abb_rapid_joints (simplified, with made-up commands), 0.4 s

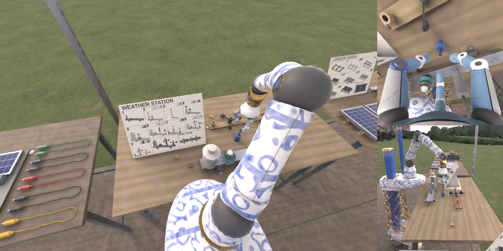R joints 50 31 18 99 -11 53 115, 441 -279 148, 0 1 -100, -79 -61 0, 46, tips 0 -31 147, 27 15 146, -27 16 147. Torso joints 587. Base. Head -14 50. Camera 14 132 757, 62 -16 -77, -25 -97 0
MoveAbsJ [49.8,30.7,17.8,98.9,-10.9,52.5,114.8], v10, fine, tool0;
g_MoveTo 46.0;
Set_thumb [0.0,-31.3,146.7];
Set_index [26.9,15.0,146.5];
Set_middle [-26.5,15.7,146.7];
Set_torso [587.2];
Set_base [0.0,0.0,0.0];
Set_head [-14.2,50.3];

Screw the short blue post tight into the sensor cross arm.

MoveAbsJ [49.3,32.6,16.9,99.9,-11.4,49.6,115.1], v60, fine, tool0;
g_MoveTo 45.8;
Set_thumb [0.0,-31.1,146.6];
Set_index [27.6,15.4,146.5];
Set_middle [-26.2,15.9,146.8];
Set_base [0.1,0.0,0.0];
Set_head [-14.1,50.3];
